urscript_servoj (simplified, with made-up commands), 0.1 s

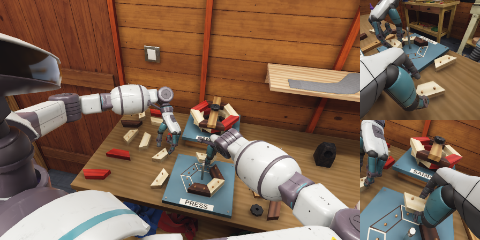R joints 88 44 -97 107 57 -42 58, 663 -21 84, -10 25 -96, 92 40 0, 17, tips 21 33 153, 23 86 154, 9 55 79. L joints 70 41 -69 76 114 -89 -54, 617 192 54, -47 2 -88, 4 100 0, 32, tips 21 -22 153, 21 -94 155, 9 -54 93. Torso joints 558. Base. Camera 3 -376 839, 63 49 -60, 62 -78 1
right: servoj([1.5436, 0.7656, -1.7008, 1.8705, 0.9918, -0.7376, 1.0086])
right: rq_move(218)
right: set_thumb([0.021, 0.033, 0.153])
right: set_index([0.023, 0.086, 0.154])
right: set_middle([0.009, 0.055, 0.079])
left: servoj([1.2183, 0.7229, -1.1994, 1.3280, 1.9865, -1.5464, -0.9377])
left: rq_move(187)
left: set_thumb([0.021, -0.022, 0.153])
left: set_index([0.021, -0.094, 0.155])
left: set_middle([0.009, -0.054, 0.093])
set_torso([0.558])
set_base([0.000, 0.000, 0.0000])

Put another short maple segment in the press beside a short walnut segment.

right: servoj([1.5353, 0.7612, -1.6961, 1.8705, 0.9815, -0.7479, 1.0261])
right: rq_move(251)
right: set_thumb([0.023, 0.056, 0.147])
right: set_index([0.026, 0.062, 0.148])
left: servoj([1.2166, 0.7222, -1.1999, 1.3266, 1.9868, -1.5458, -0.9387])
left: set_thumb([0.022, -0.022, 0.153])
left: set_index([0.022, -0.095, 0.155])
left: set_middle([0.009, -0.054, 0.092])
